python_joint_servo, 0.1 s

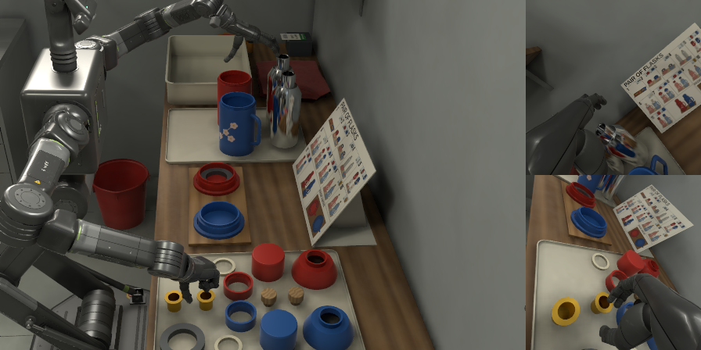R joints 47 99 -74 106 129 -38 -67, 328 -441 86, 2 2 -100, 67 74 3, 37, tips 15 21 124, 24 73 126, 6 72 126, -10 41 66, -21 39 60. L joints 89 61 -59 108 68 -82 39, 514 284 370, 17 -2 -99, -98 8 -17, 96, tips 15 33 109, 21 -127 110, 3 -128 111, -13 -128 107, -30 -122 87. Torso joints 317. Base. Camera 341 -1527 1181, 10 82 -57, 99 -10 4
right.servo_j([0.825, 1.721, -1.288, 1.842, 2.250, -0.656, -1.169])
right.gripper.move(0.037)
right.move_thumb(0.015, 0.021, 0.124)
right.move_index(0.024, 0.073, 0.126)
right.move_middle(0.006, 0.072, 0.126)
right.move_ring(-0.010, 0.041, 0.066)
right.move_little(-0.021, 0.039, 0.060)
left.servo_j([1.561, 1.065, -1.037, 1.893, 1.184, -1.427, 0.682])
left.gripper.move(0.096)
left.move_thumb(0.015, 0.033, 0.109)
left.move_index(0.021, -0.127, 0.110)
left.move_middle(0.003, -0.128, 0.111)
left.move_ring(-0.013, -0.128, 0.107)
left.move_little(-0.030, -0.122, 0.087)
torso.move(0.317)
base.move(0.000, 0.000, 0.000)

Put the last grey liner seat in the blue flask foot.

right.servo_j([0.833, 1.708, -1.327, 1.691, 2.358, -0.751, -1.360])
right.move_index(0.024, 0.072, 0.126)
right.move_middle(0.006, 0.073, 0.126)
right.move_ring(-0.010, 0.040, 0.066)
right.move_little(-0.021, 0.040, 0.059)
left.move_index(0.021, -0.127, 0.109)
left.move_middle(0.003, -0.127, 0.112)
left.move_little(-0.030, -0.123, 0.086)
